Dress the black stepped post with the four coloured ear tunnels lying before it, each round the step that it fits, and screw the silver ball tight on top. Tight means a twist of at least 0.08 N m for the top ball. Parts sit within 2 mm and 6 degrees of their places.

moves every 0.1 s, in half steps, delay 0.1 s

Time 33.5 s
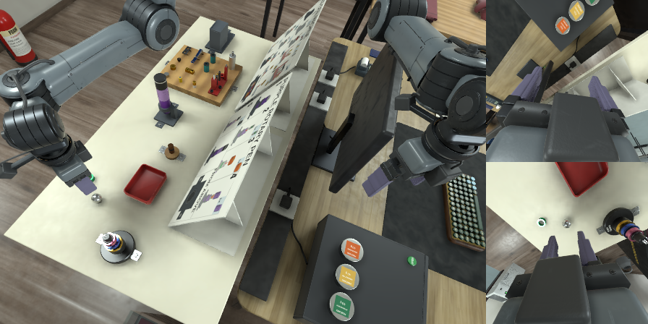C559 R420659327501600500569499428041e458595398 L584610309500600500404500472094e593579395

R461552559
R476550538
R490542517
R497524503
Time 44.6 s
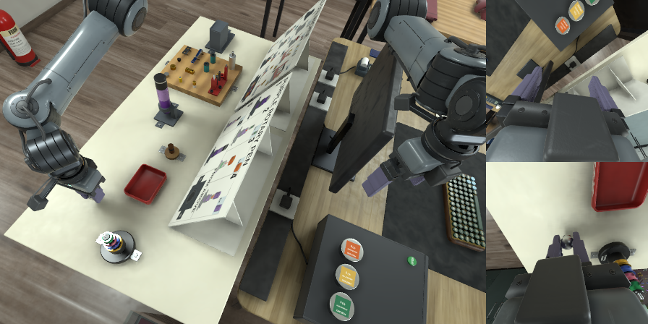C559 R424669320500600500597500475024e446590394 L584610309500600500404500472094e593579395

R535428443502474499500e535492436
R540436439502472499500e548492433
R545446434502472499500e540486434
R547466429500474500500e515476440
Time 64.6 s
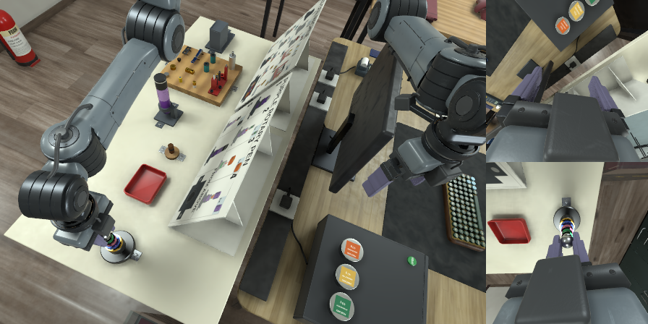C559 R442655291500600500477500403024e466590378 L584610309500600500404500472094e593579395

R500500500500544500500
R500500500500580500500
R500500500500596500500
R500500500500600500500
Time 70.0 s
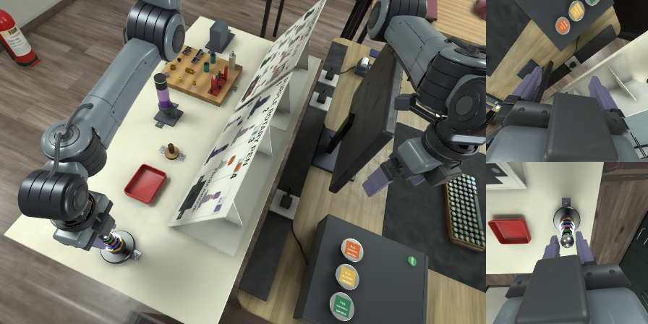C559 R442654291500600500477500403025e466590378 L584610309500600500404500472094e593579395

hold
hold
R500500500500508500500
R500500500500544500500
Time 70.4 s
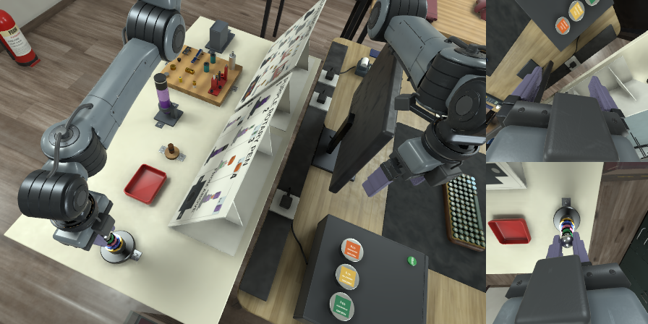C559 R442654291500600500475500403024e466590378 L584610309500600500404500472094e593579395

R500500500500580500500
R500500500500596500500
R500500500500600500500
R500500500500600500500
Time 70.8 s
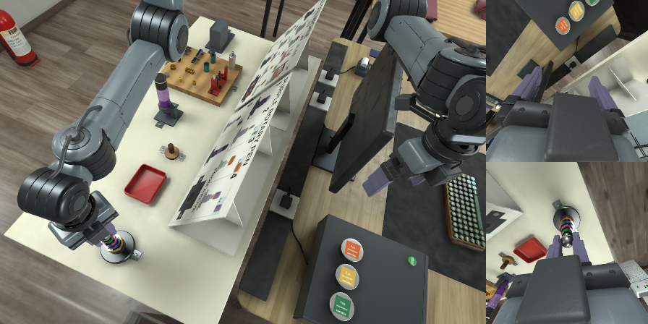C559 R442654291500600500419500441024e469590377 L584610309500600500404500472094e593579395

R500500500500598500500
R500500500500598500500
R500500500500598500500e513490480
R500500500500598500500
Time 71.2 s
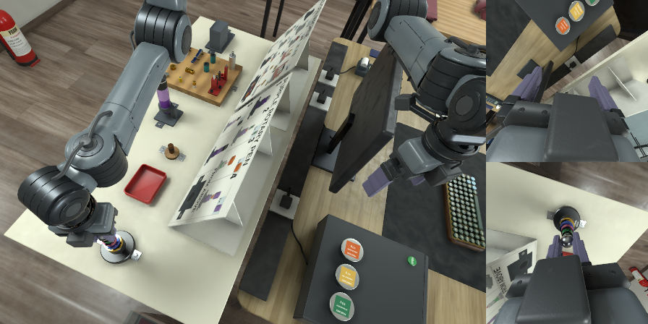C559 R442654291500600500401500513024e471589374 L584610309500600500404500472094e593579395

R500500500500600500500
R500500500500600500500
R500500500500598500500
R500500500500598500500
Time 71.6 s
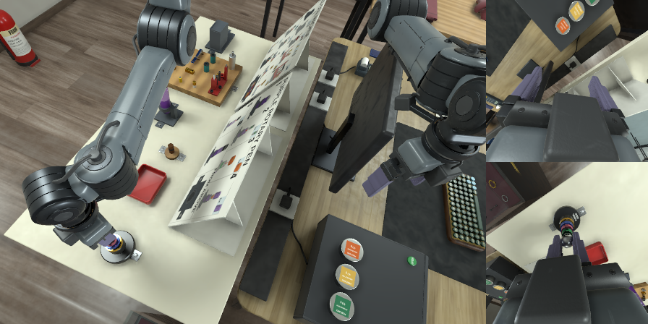C559 R442654291500600500437500578024e474586369 L584610308500600500404500472094e593579395

R500500500500600500500
R500500500500598500500
R500500500500598500500
R500500500500600500500
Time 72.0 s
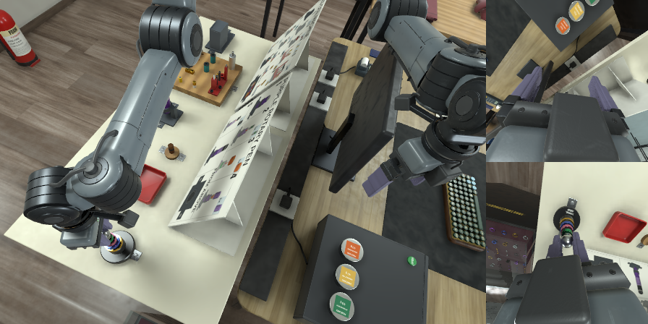C559 R442654291500600500508500600024e478580362 L584610309500600500404500472094e593579395

R500500500500594500500
R502500499500558500500
R502500499500520500500
hold
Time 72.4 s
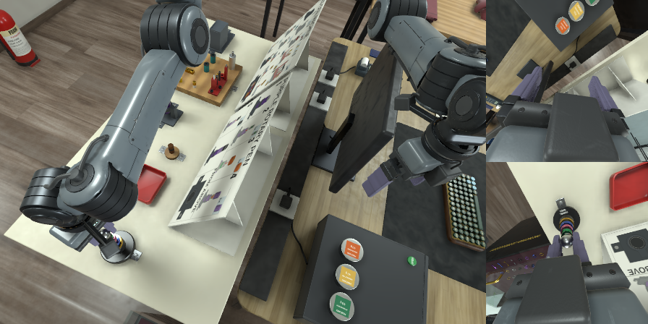C559 R442655291500600501550500586024e480576358 L584610309500600500404500472094e593579395

hold
R500500500500500500526
hold
hold
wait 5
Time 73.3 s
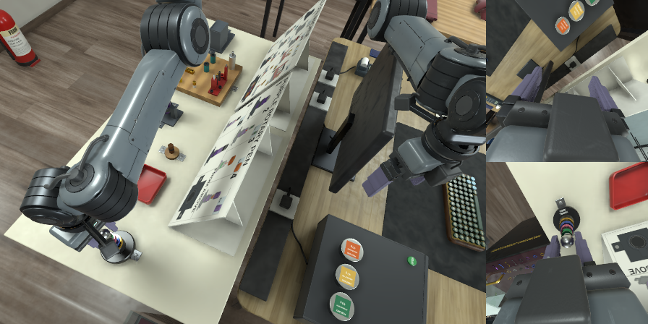C559 R442655291500600501551500586046e480576358 L584610309500600500404500472094e593579395

hold
hold
R500486500
R500462500
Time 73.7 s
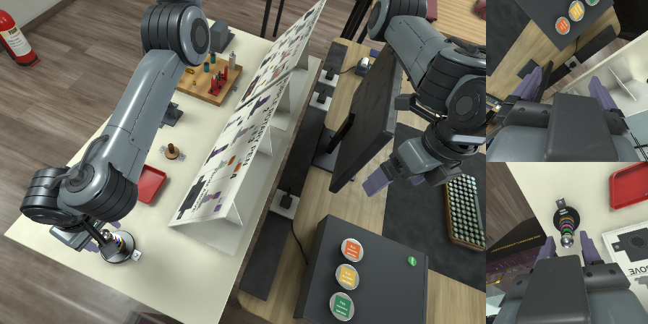C559 R442653291500600501551499586050e480576358 L584610309500600500404500472094e593579395

R488444503e474504506
R467436509498502501500e436518524
R450446520e406528545
R436466528501500497500e409526552
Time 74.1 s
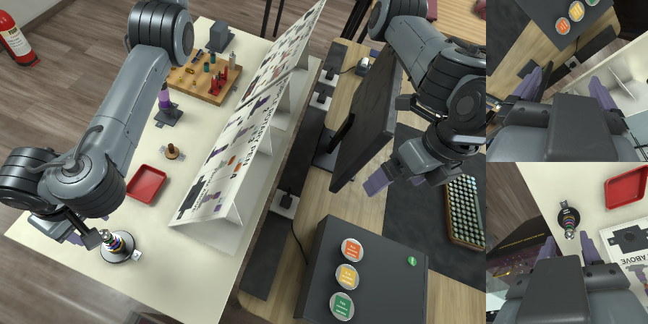C559 R436641293499600499551501586050e468580363 L584610308500600500404500472094e593579395

R433480532e433518547
R443486525e457512533
R463490515e476506521
R483496507
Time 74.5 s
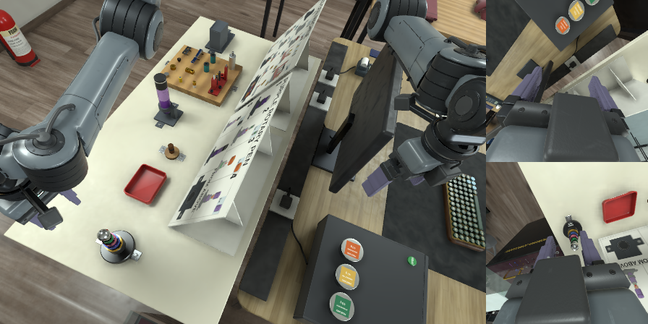C559 R424637298500600500551500586050e457583370 L584610309500600500404500472094e593579395

R494498502
hold
hold
hold
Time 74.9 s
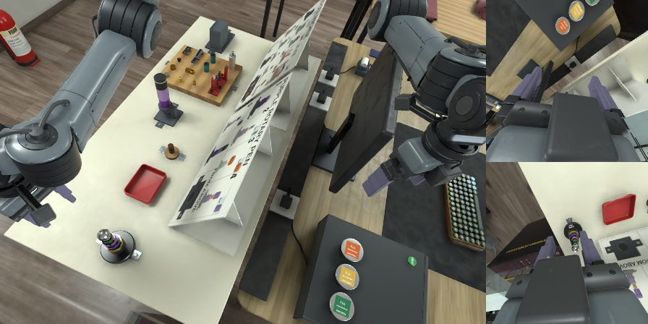C559 R423637299500600500551500586050e457583370 L584610309500600500404500472094e593579395

hold
hold
hold
hold
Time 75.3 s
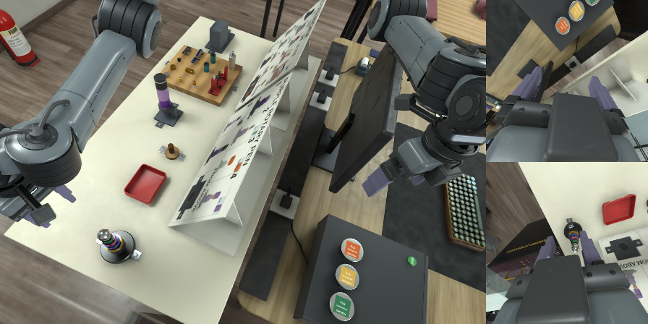C559 R423637299500600500551500586050e457583370 L584610309500600500404500472094e593579395

done
